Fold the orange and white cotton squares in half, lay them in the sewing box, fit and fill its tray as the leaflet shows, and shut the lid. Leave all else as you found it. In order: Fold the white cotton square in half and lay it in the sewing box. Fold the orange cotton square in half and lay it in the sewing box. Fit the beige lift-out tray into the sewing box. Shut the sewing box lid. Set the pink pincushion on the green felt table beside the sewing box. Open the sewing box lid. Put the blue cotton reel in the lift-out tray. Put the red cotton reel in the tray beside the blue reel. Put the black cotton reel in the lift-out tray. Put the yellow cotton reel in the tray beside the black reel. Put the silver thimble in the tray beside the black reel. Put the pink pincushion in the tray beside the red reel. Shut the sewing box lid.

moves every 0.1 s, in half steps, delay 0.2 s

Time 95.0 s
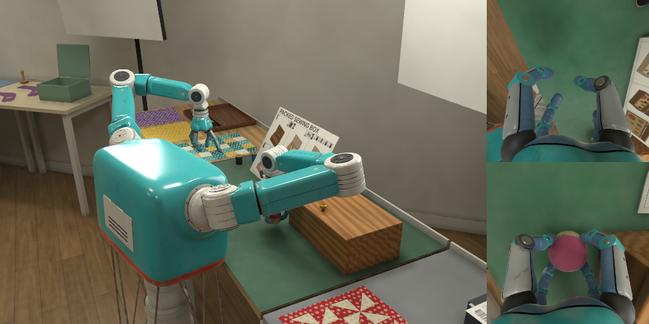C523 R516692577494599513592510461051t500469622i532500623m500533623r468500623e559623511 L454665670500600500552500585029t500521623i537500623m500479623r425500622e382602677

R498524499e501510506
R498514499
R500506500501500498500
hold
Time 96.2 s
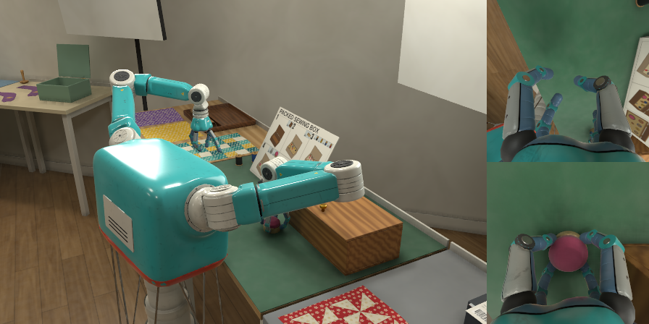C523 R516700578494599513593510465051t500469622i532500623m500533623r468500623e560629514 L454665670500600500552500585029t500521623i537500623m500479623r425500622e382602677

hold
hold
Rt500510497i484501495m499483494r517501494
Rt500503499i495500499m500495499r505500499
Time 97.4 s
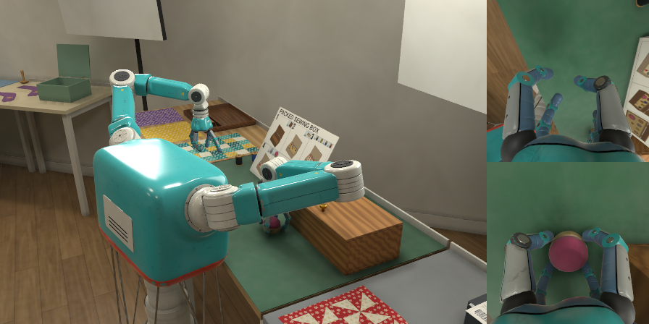C523 R516700578494599513593510465063t500462622i538500623m500539623r462500623e560629514 L454665670500600500552500585029t500521623i537500623m500479623r425500622e382602677

hold
hold
R500492500
R500476500498500499500
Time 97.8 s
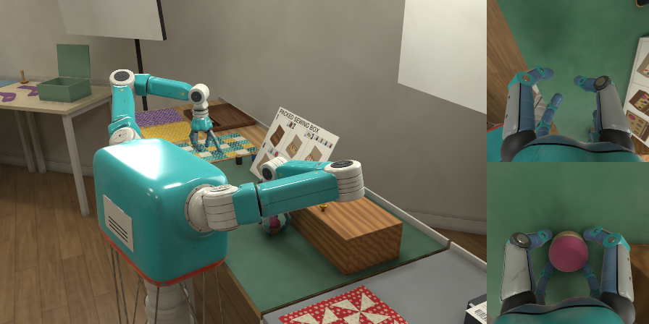C523 R516700578494599513593510465065t500460623i539500623m500539623r461500623e560629514 L454665670500600500552500585029t500521623i537500623m500479623r425500622e382602677

R499458497499502497500
R499440497503502488500
R503428495505502474500
R512418493508502462500
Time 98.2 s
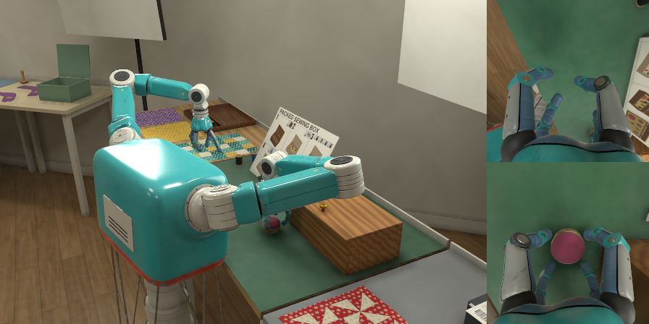C523 R516694578496599513593508464065t500460623i539500623m500539623r461500623e559626513 L454665671500600500552500585029t500521623i537500623m500479623r425500622e382602677

R522418493509504456500
R530432494508504458500e478438505
R535452497507502464500
R540474500506502468500
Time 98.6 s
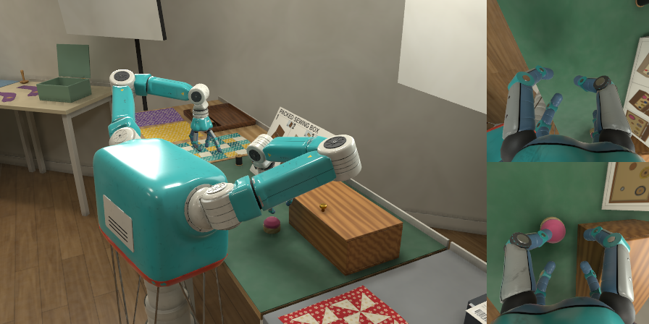C523 R519679577520596518592488463065t500460623i539500623m500539623r461500623e556613514 L454665670500600500552500585029t500521623i537500623m500479623r425500622e382602677

R545492501504502472500
R541508503505502474500
R533514505504502479500
R517508504503502488500
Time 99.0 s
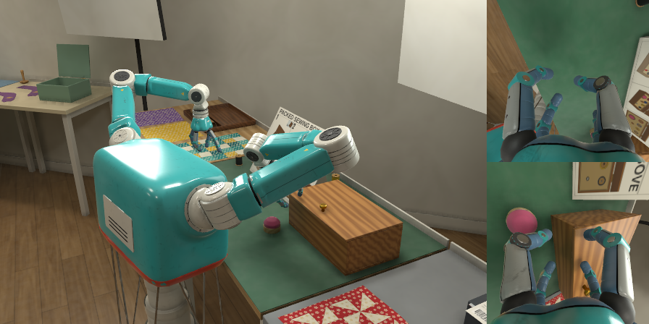C523 R530673577546586522585465460065t500460623i539500623m500539623r461500623e554607514 L454665670500600500552500585029t500521623i537500623m500479623r425500622e382602677

R504500500
hold
hold
R498498499
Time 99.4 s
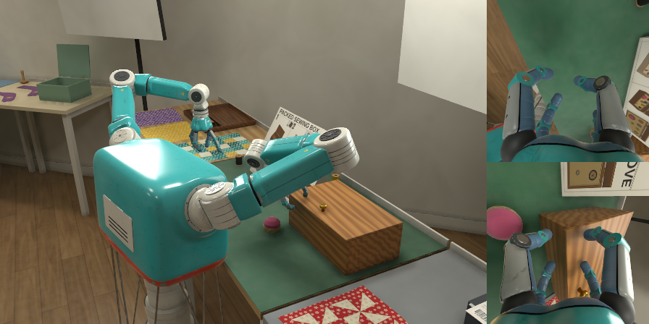C523 R534675578552582523582460458065t500460623i539500623m500539623r461500623e554609516 L454665670500600500552500585029t500521623i537500623m500479623r425500622e382602677

hold
R498500499
hold
hold
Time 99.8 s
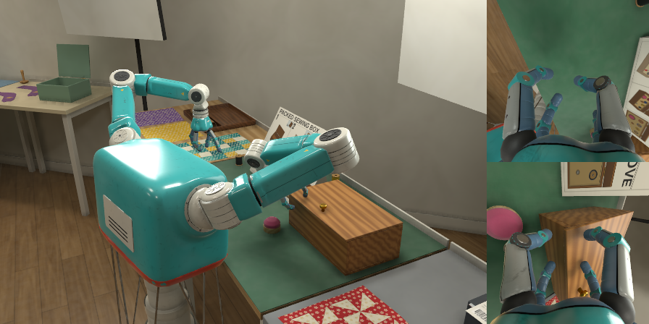C523 R534675578552582523582460458065t500460623i539500623m500539623r461500623e554609516 L454665670500600500552500585029t500521623i537500623m500479623r425500622e382602677

R502498501
R513498501498498499500
R524498504498496499500
R521492504
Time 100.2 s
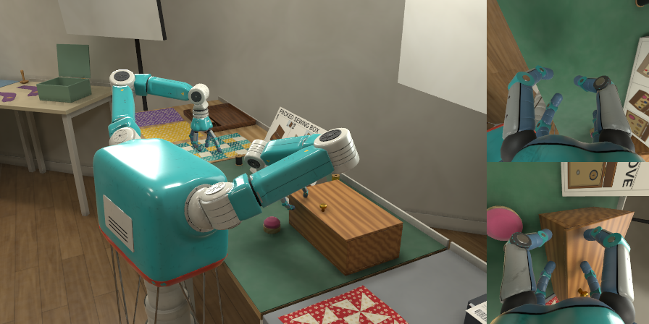C523 R534675578552582523582460459065t500460623i539500623m500539623r461500623e554609516 L454665670500600500552500585029t500521623i537500623m500479623r425500622e382602677

R511482502
R503472502502500501500
R502468501
R508462503499500502500
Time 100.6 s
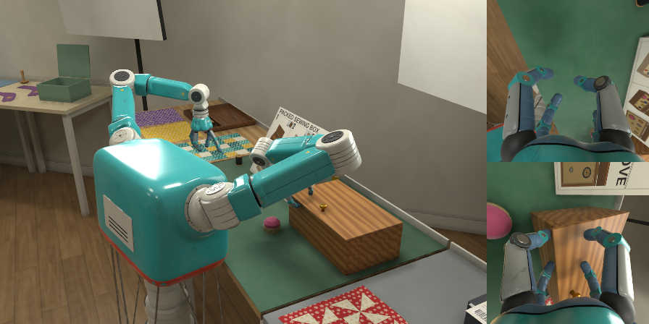C523 R538673579552582523582459460066t500460623i539500623m500539623r460500623e555609513 L454665670500600500552500585029t500521623i537500623m500479623r425500622e382602677

R515454507
R522440510498500503500
R528426511500500504500t500502499e487470475
R540414516500500504500e486468477
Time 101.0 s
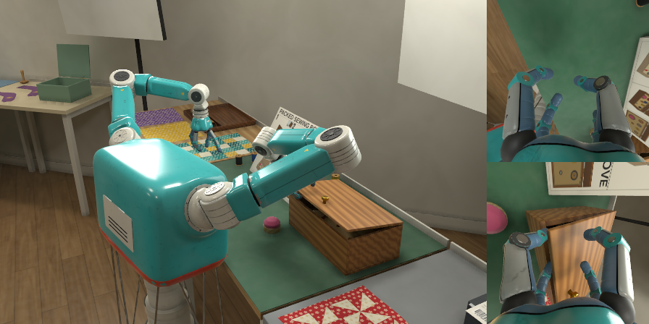C523 R540665580551583523583460461067t500459624i539500623m500539623r460500623e554605510 L454665670500600500552500585029t500521623i537500623m500479623r425500622e382602677

R550412523497500505500
R561416528496502507500t500503500
R569424530498502506500
R574434533498500506500
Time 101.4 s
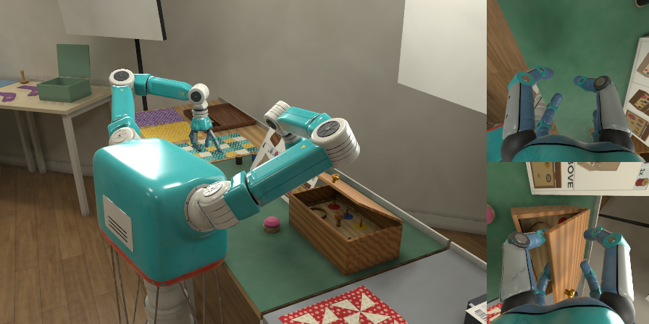C523 R550647584547586522585463462066t500460623i539500623m500539623r460500623e551599505 L454665670500600500552500585029t500521623i537500623m500479623r425500622e382601677

R580448535497500505500
R585462538497500505500
R585474538498500503500
R570488531498500503500
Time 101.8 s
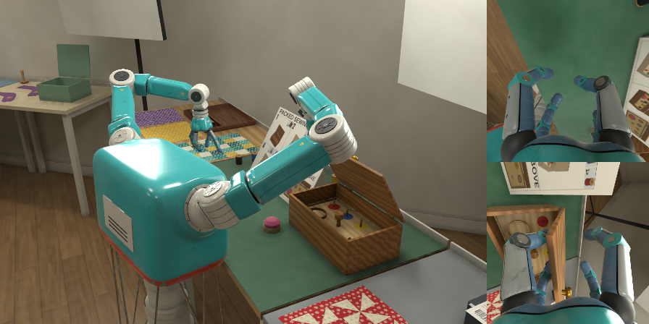C523 R566634592543588520586467462065t500461623i539500623m500539623r460500623e550598509 L454665670500600500552500585029t500521623i537500623m500479623r425500622e382601677

R556496524t500500501
R545500519499500502500t500499500
R537502517
R530502512
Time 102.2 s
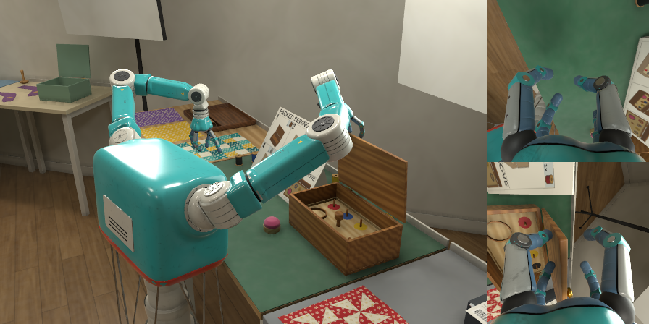C523 R581633599540590518587469463065t500461623i539500623m500539623r460500623e550601518 L454665670500600500552500585029t500521623i537500623m500479623r425500622e382601677

R524502511502502501500
R521502509501500503500
R519500508499500502500
R509480504
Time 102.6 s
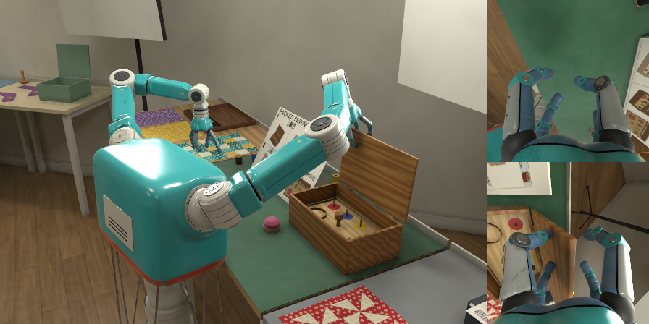C523 R587634602539590518588470462065t500460623i539500623m500539623r460500623e549603524 L454665670500600500552500585029t500521623i537500623m500479623r425500622e382601677

R498458499
R491444496
R487446494
R491466496
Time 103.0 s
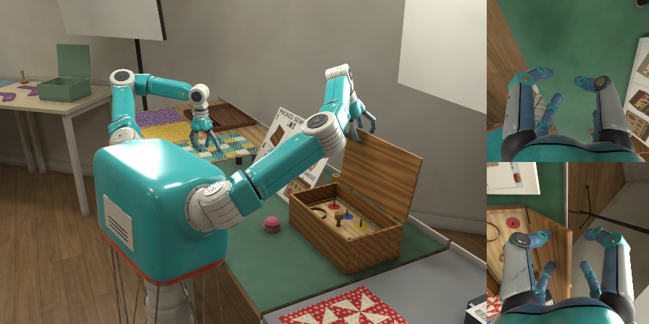C523 R589629603538591518588470463065t500460623i539500623m500539623r460500623e547602527 L454665671500600500552500585029t500521623i537500623m500479623r425500622e382601677

R497488498
hold
R498496499
hold
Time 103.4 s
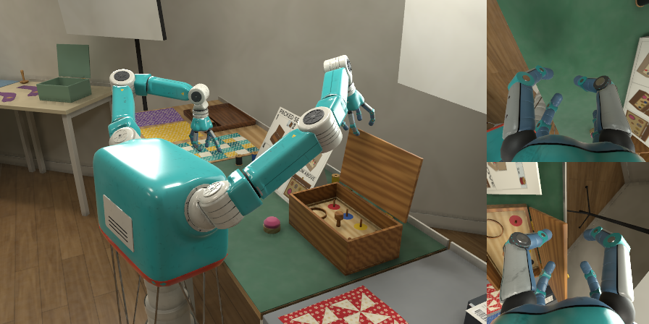C523 R588623602538591517588470463065t500460623i539500623m500539623r460500623e545599528 L454665670500600500552500585029t500521623i537500623m500479623r425500622e382601677

hold
R498496499
R498494499
hold
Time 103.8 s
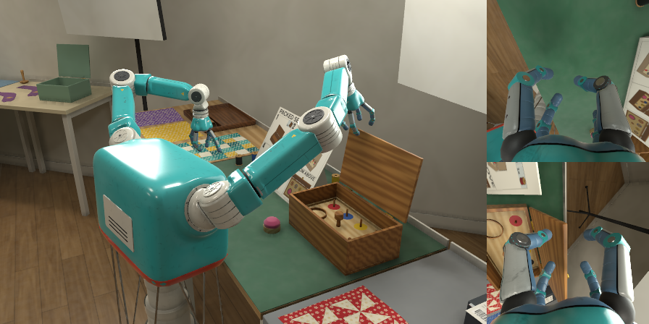C523 R588623602538591518588470463065t500460623i539500623m500539623r460500623e545599528 L454665670500600500552500585029t500521623i537500623m500479623r425500622e382601677

hold
hold
Lt500503501i501500501m500497501
Lt500514504i510500503m500485504
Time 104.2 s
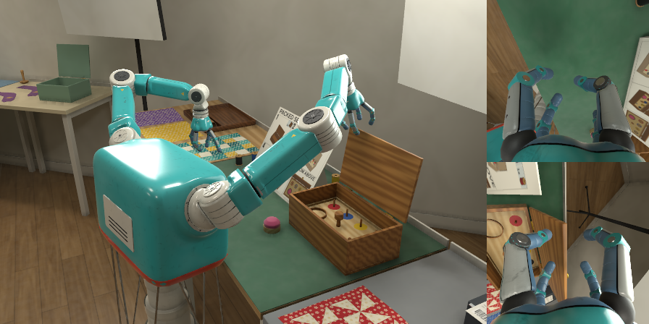C523 R588623602538591518588470463065t500460623i539500623m500539623r460500623e545599528 L454665670500600500552500585029t500521623i537500623m500479623r425500622e382601677

Lt500531505i519500503m500467504r502500501
Lt500542501i530500500m500461501
Lt500536497i527500497m500462496r503500501
Lt500523495m500475495
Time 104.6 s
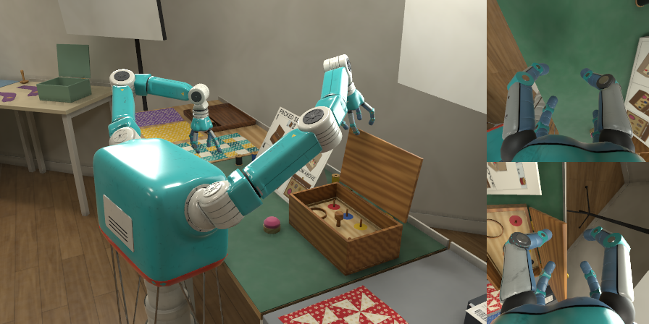C523 R588623602538591518588470463065t500460623i539500623m500539623r460500623e545599528 L454665670500600500552500585069t500542628i549500627m500459628r425500622e382601677

Lt500511496
Li504500499
hold
R493494488499500502500 L504500505501500498500t500491500i492500500m500508500r508500500
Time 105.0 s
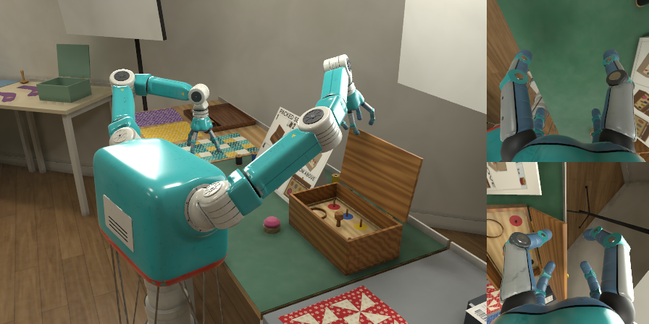C523 R588623602538591518588470463065t500460623i539500623m500539623r460500623e545599528 L454665670500600500552500585126t500572624i571500623m500429624r428500623e382601677

R486490470498500506500 L514502516500498496500t500487500i488500500m500511500r512500500
R475490446495500511500 L524504525502496494500i489500500m500511500r511500500
R467494422492500516500 L531506530503496492500t500492499i490500499m500510499r511500499
R464504405491500521500e519494419 L535510534504496491500t500494500i490500500m500510500r511500500
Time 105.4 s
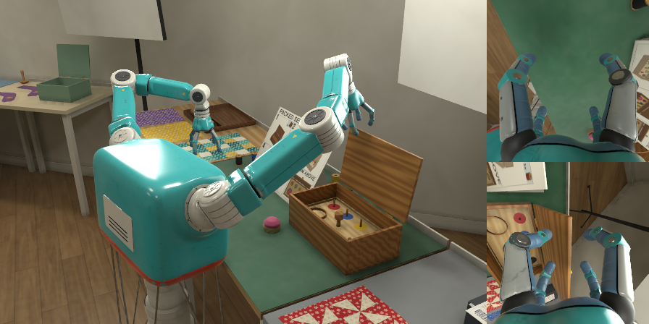C523 R587622599537592517588472463065t500460623i539500623m500539623r460500623e546598526 L456666672501600500551499586117t500565624i565500624m500435624r435500624e383602677

R463516400490500522500e517500411 L539512539502496489500t500495500i489500500m500510500r511500500
R466532402490500522500 L541512543502496489500t500495500i489500500m500511500r512500500
R473552409490500522500 L543512544505494489500t500494500i489500500m500511500r512500500
R479566415488500523500 L544512545505494489500t500493500i489500500m500511500r512500500
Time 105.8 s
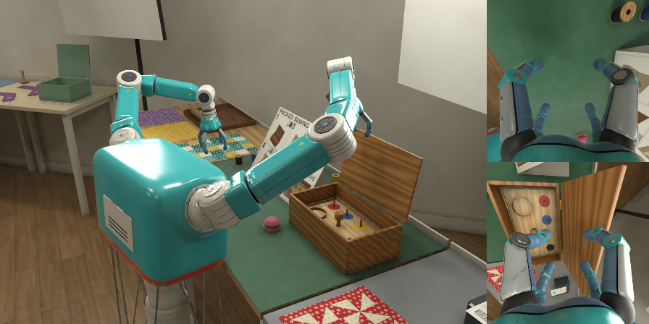C523 R578624578522597510592483465065t500460623i539500623m500539623r460500623e550597509 L465669681508600502548494587094t500555623i552500623m500448624r449500623e388603678

R482570421489500521500 L544512545503494488500t500492500i488500500m500512500r512500500
R482562431491500521500 L543512547503494488500t500491500i488500500m500512500r512500500
R485546445494500517500 L541512548506494487500t500491500i489500500m500511500r505500500
R490528465496500509500 L541512548506494487500t500489500i494500500m500506500r505500500e531508503
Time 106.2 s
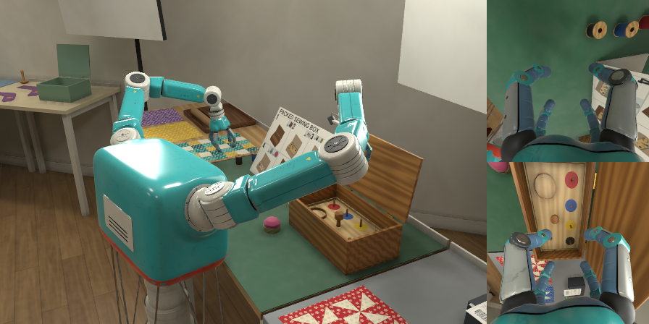C523 R573639560506600503594495465065t500460623i539500623m500539623r460500623e553604492 L475672692516599505543488589073t500547623i539500624m500461624r463500623e394605680

R495510485498500503500 L542512546505496489500t500488500i495500500m500505500r504500500
L542512546505496489500t500498500i495500499m500505499r505500499
L543512547503494488500t500495499i488500497m500512497r512500497
R497498501 L542512546505494489500t500498499i498500499m500502499r502500499
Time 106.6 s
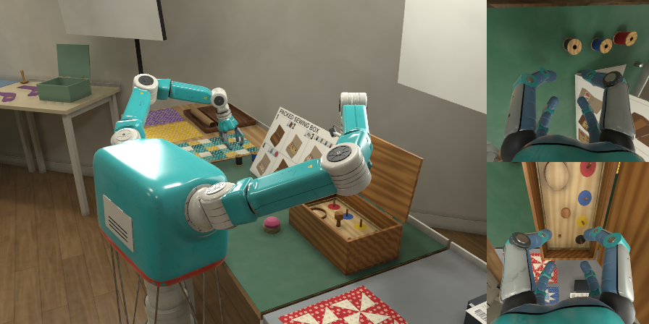C523 R572645553500600500594500465065t500460623i539500623m500539623r460500623e553607485 L485675702524597509539481590051t500534623i531500623m500469624r469500623e401607681

L540512545505494489500t500492498i493500498m500507498r507500498
L538512541504496491500t500497500i506500501m500494501r495500501
L532512535503496492500i505500501m500495501
L526510529503498495500
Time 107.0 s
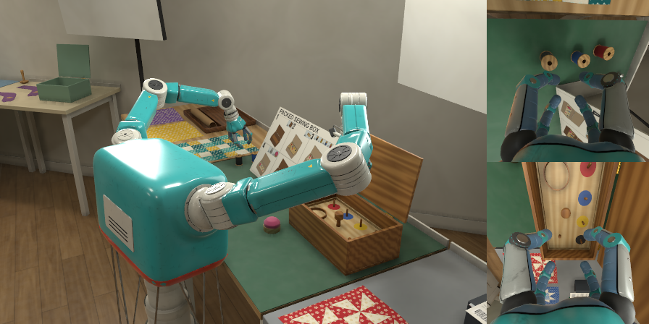C523 R571645554500600500594500465065t500460623i539500623m500539623r460500623e553607485 L494679713531594513533476591040t500530622i524500622m500476622r476500621e409612682

L524508525r497500501
L515506517
L506502506
L500498500
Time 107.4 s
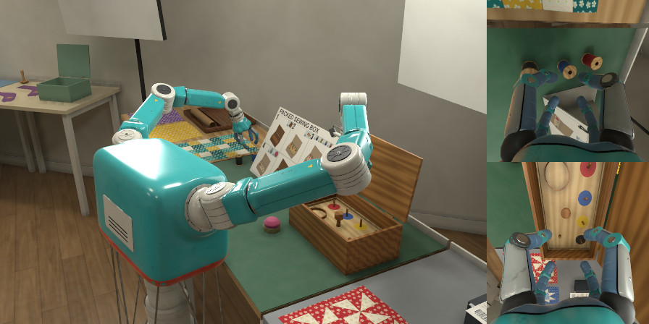C523 R571645554500600500594500465065t500460623i539500623m500539623r460500623e553607485 L500682719534593515532474591046t500530623i529500623m500471623r471500623e416617682

hold
hold
L503516502
L506536506
L510548507
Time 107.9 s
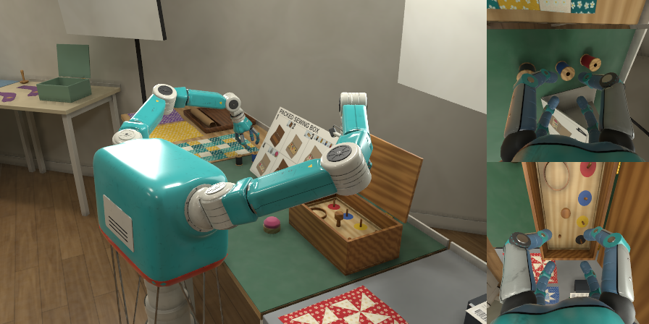C523 R571645554500600500594500465065t500460623i539500623m500539623r460500623e553607485 L501682719534593515532474591046t500530623i529500623m500471623r470500623e417618682

L513548506
L515542507
L513534506
L508520503501498498500
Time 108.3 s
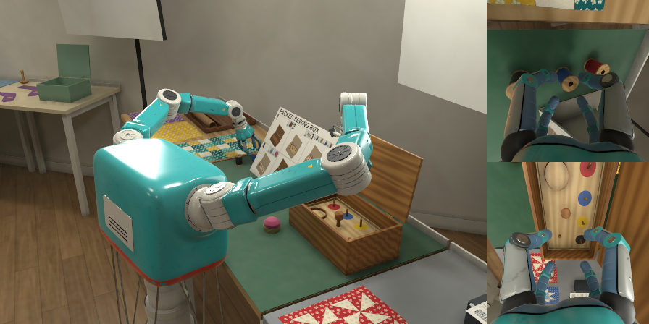C523 R572645554500600500594500465065t500460623i539500623m500539623r460500623e553607485 L503692721534593515532474591046t500530623i529500623m500471623r470500623e421624682

hold
L497496498500500500500
hold
hold
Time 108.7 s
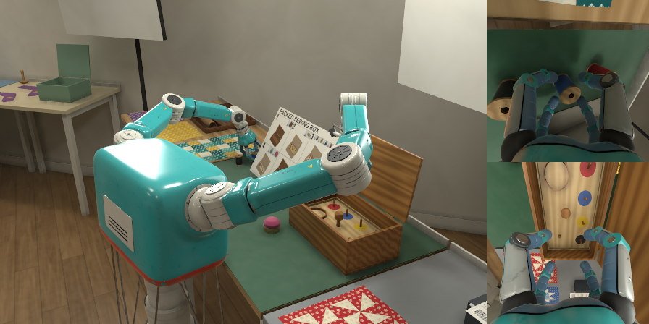C523 R572645554500600500594500465065t500460623i539500623m500539623r460500623e553607485 L505697722534593515531473591046t500530623i529500623m500471623r470500623e424628682

Lt500497500i497500500m500504500r504500500
Lt500496500i496500500r505500500
Lm500504500
Lt500496500i496500500m500504500r505500500
Lt500496500i496500500m500504500r505500500
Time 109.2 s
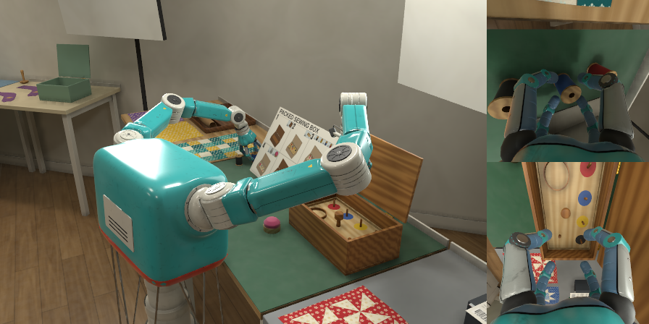C523 R571645554500600500594500465065t500460623i539500623m500539623r460500623e553607485 L505697722534593515531474591041t500528623i528500623m500473623r473500623e424627682

Lt500496500i496500500m500504500r505500500
Lt500496500i496500500m500505500r505500500
Lt500496500i496500500r505500500
Lt500499500i499500500m500501500r502500499
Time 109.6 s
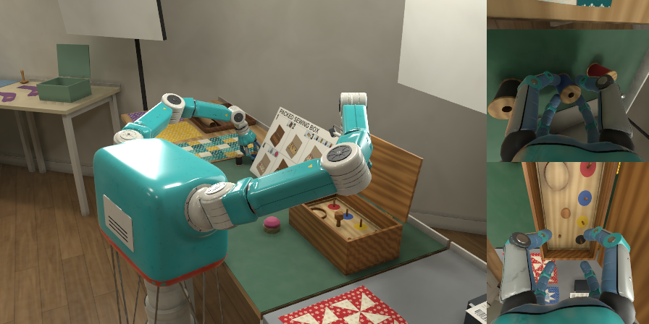C523 R571645554500600500594500465065t500460623i539500623m500539623r460500623e553607485 L505697722534593515531474591033t500523623i523500623m500477623r478500623e424627682

Lt500495498i492500497m500509497r509500496
Lt500490495i484500492m500516492r517500491
Lt500487494i480500490m500520490r520500490
Li481500491
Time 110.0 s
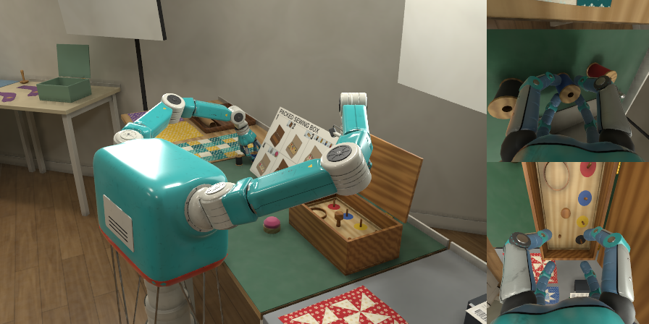C523 R571645554500600500594500465065t500460623i539500623m500539623r460500623e553607485 L505697722534593515531474591030t500522623i522500623m500478623r479500623e424627682

Lm500518491
Lr518500491
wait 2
L495482492
L491464485500498500500
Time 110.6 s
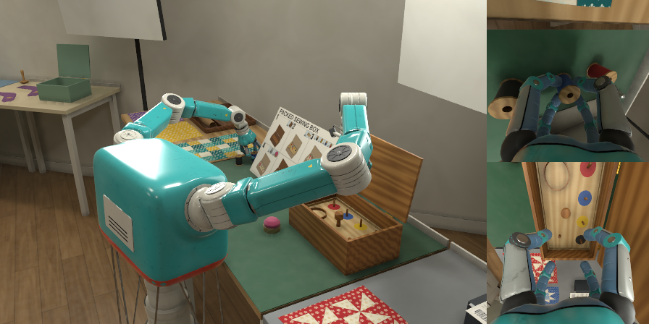C523 R571645554500600500594500465065t500460623i539500623m500539623r460500623e553607485 L505697722534593515531474591027t500520622i521500622m500480623r481500622e424627682

L486450467
L484448447499496502500e470444495
L483442434499496502500
L484438425499494502500
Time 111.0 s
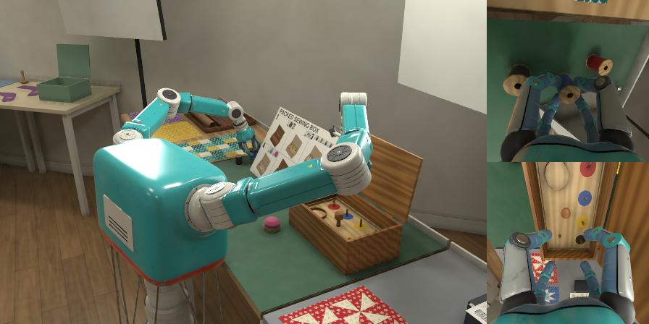C523 R571645554500600500594500465065t500460623i539500623m500539623r460500623e553607485 L503690717534593516530474592027t500520622i521500622m500480623r481500622e420622682

L485436421499494502500
L487438418499494502500
L492442416499494502500
L501446415499496502500
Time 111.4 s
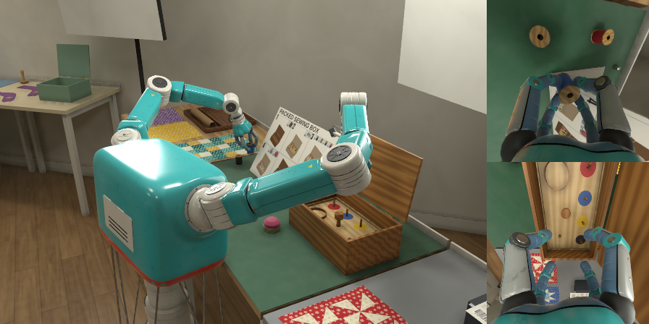C523 R571645554500600500594500465065t500460623i539500623m500539623r460500623e553607485 L500677700532593517526474593027t500520622i521500622m500480623r481500622e414609680

L511452409499496502500
L519460408499494502500e527462472
L518464409498494503500e531462470
L515462407498496503500
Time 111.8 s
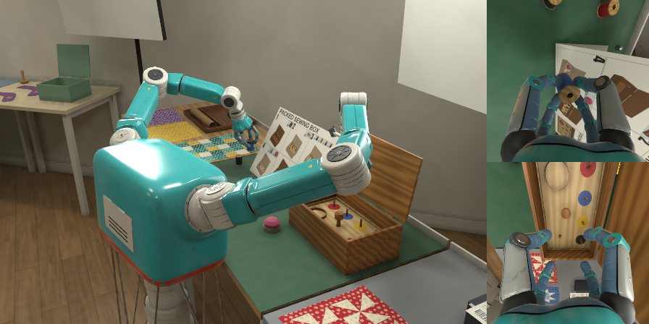C523 R571645554500600500594500465065t500460623i539500623m500539623r460500623e553607485 L501666681531593518523475594027t500520622i521500622m500480623r481500622e413600676

R498496499 L512460408499496502500
L512464415499494502500
L510470430
L505478448500498500500
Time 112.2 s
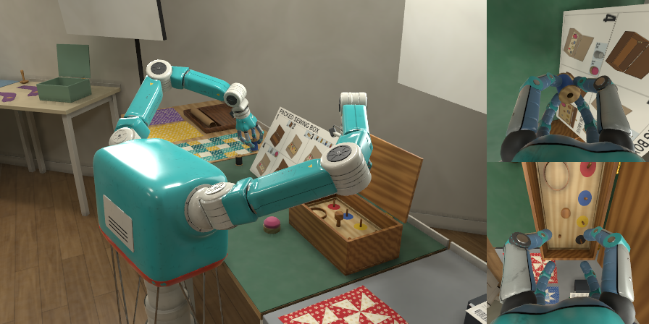C523 R572645554500600500594500465065t500460623i539500623m500539623r460500623e553607485 L504659662528594518519476595027t500520622i521500622m500480623r481500622e419593669

L501486472500498500500
hold
hold
hold
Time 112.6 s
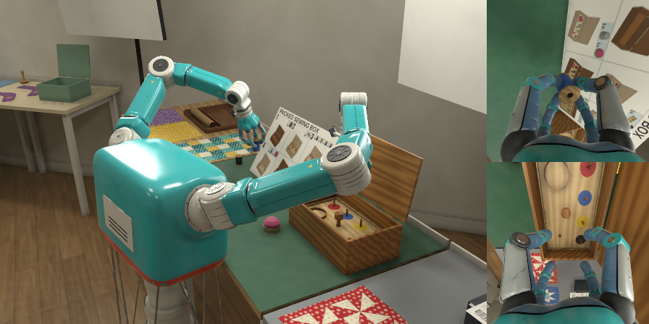C523 R572645554500600500594500465065t500460623i539500623m500539623r460500623e553607485 L506655653527594519517476595027t500520622i521500622m500480623r481500622e423588665

hold
hold
B500500497
B500500489
B500500475
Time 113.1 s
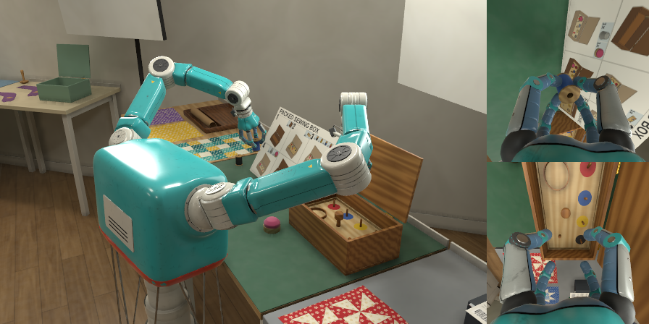C523 R572645554500600500594500465065t500460623i539500623m500539623r460500623e553607485 L506655653527594519517476596027t500520622i521500622m500480623r481500622e423589665

R498496496 L499496494 B500499461
R499496494 L500496496 B501498451
B501496442
R501500498 L503500499 B500495435
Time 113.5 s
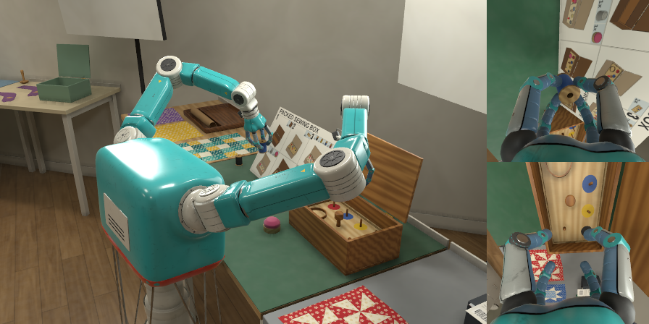C523 R571644542500600500591500458065t500460623i539500623m500539623r460500623e549607478 L514655646529594516525476594027t500520622i521500622m500480623r481500622e431589665

B500493431
B501490429
Lr517500492 B501488428
B500485432
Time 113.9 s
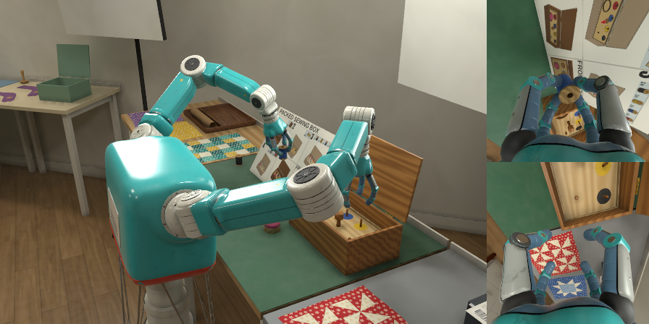C523 R567644515500600500580500440065t500460623i539500623m500539623r460500623e532607458 L532655629532594510544476587027t500520622i521500622m500480623r481500622e453589665

B500482437
B501480441
B501478446
B502475458
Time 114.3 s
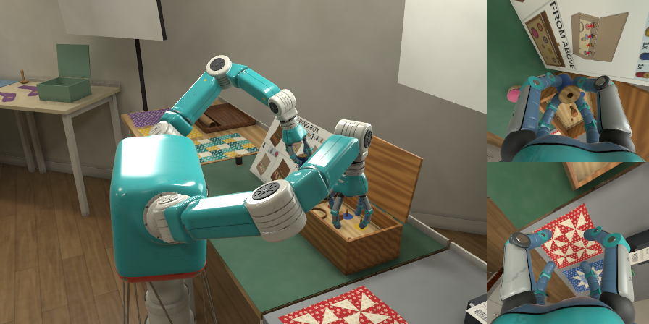C523 R557644490500600500566500425065t500460623i539500623m500539623r460500623e511607440 L547655609533594503561476576027t500520622i521500622m500480623r481500622e478589659

B503474467
L497496501 B504472478
R502498501
hold
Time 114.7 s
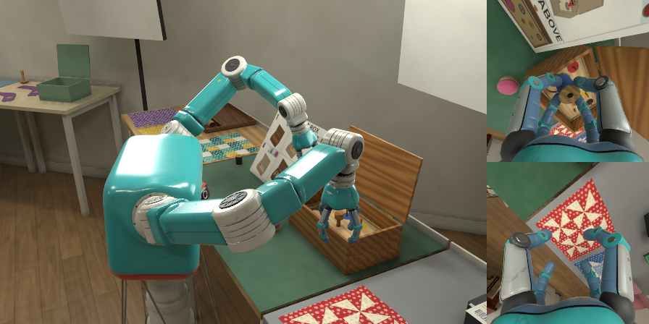C523 R550644478500600500558500418065t500460623i539500623m500539623r460500623e496607432 L552655597533594500568476569027t500520622i521500622m500480623r481500622e492589654

hold
L497496501
hold
hold
